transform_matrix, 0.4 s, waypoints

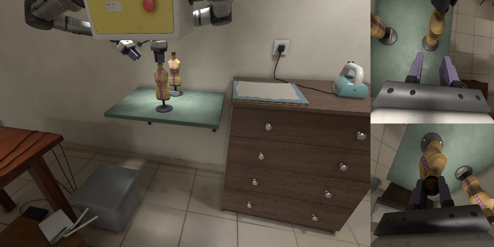R 348 102 1122, 1 0 -100, 66 75 0, 25. L 360 247 1137, -1 -70 -71, -100 1 0, 35. Base. Camera -642 -305 1340, 83 23 -51, 25 -97 -3
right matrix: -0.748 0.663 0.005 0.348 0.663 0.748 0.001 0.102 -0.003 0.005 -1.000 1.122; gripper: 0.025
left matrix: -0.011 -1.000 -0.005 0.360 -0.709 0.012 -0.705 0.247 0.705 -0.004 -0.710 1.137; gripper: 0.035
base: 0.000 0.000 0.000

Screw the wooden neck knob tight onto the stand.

right matrix: -0.502 0.865 0.005 0.348 0.865 0.502 -0.001 0.102 -0.003 0.004 -1.000 1.122; gripper: 0.035
left matrix: -0.010 -1.000 0.001 0.360 -0.699 0.007 -0.715 0.246 0.715 -0.008 -0.699 1.137
